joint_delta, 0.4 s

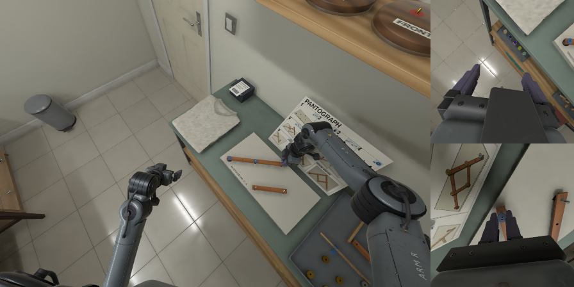R joints 69 23 -98 45 -67 -1 18, 570 -277 64, -5 0 -100, -100 -8 5, 19. L joints -27 -1 3 133 -3 -78 0, 369 260 163, 47 2 -88, 1 -100 -2, 94. Torso joints 572. Base. Camera 220 14 864, 42 10 -90, 23 -97 0

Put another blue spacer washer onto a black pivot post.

R498498499496503500499498 L500499501500500500499500 B500500500
